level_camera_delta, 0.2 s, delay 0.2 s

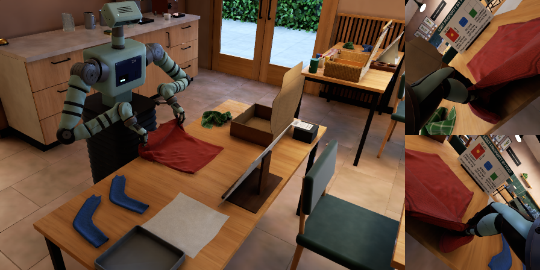R -281 881 1417, 8 100 -6, 82 -10 -56, 0, tips 11 35 105, 18 43 106, 2 44 105. L -111 883 1666, 7 100 -6, -82 9 56, 0, tips 9 -36 104, 18 -39 105, 2 -42 108. Base. Camera 968, 1 50 87, 100 -2 0

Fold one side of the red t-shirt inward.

R503501498500500501501t507537478i497475486m502488493 L503501498500500501500t508466479i496523486m503516489 B501500500
